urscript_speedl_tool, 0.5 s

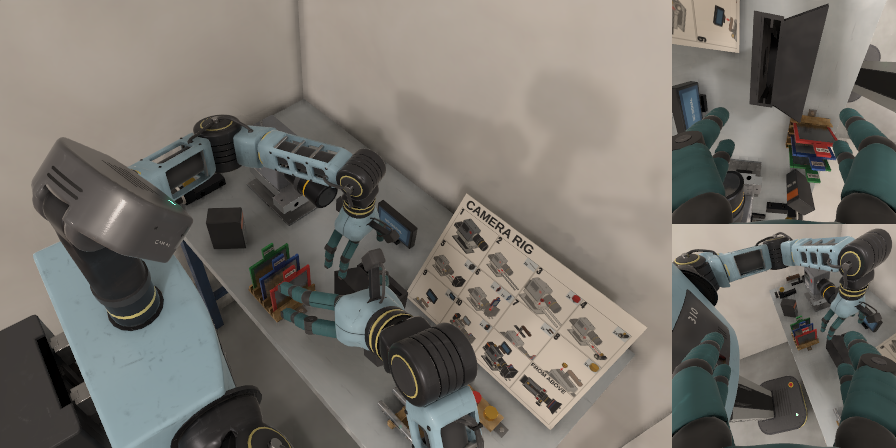R -3 619 376, -45 54 71, 89 22 40, 112, tips 19 -66 131, 19 66 131, -19 66 131, -19 -66 131. L 41 875 630, -2 100 0, -66 -1 -75, 106, tips 19 61 131, 19 -61 131, -19 -61 131, -19 61 131. Base. Camera 1113, 0 78 62, 100 0 0

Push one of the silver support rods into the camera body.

speedl(in_tool([-0.001, 0.000, -0.001, 0.00, 0.00, 0.00]), a=5) # right
rq_move(0) # right
set_thumb([0.000, 0.000, 0.000]) # right
set_index([0.000, 0.000, 0.000]) # right
set_middle([0.000, 0.000, 0.000]) # right
set_ring([0.000, 0.000, 0.000]) # right
speedl(in_tool([0.062, -0.010, 0.060, 0.01, -0.01, 0.16]), a=5) # left
rq_move(14) # left
set_thumb([0.000, 0.000, 0.000]) # left
set_index([0.000, 0.000, 0.000]) # left
set_middle([0.000, 0.000, 0.000]) # left
set_ring([0.000, 0.000, 0.000]) # left
set_base([0.000, 0.000, 0.000])
